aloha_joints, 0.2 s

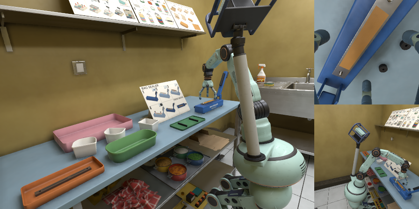R joints 35 12 92 7 67 -37, 396 -264 109, 0 0 -100, 100 -1 0, 118, tips 0 -68 147, 57 33 147, -58 34 147. Torso joints 146. Base. Camera -315 979 435, 71 -65 -25, -69 -73 -7
[0.611, 0.216, 1.601, 0.127, 1.161, -0.638, 0.83, 0.000, -0.068, 0.147, 0.057, 0.033, 0.147, -0.058, 0.034, 0.147, 0.146, 0.000, 0.000, 0.000]

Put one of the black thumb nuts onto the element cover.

[0.613, 0.243, 1.536, 0.126, 1.200, -0.745, 0.71, 0.000, -0.063, 0.147, 0.047, 0.027, 0.147, -0.049, 0.028, 0.147, 0.146, 0.000, 0.000, 0.000]
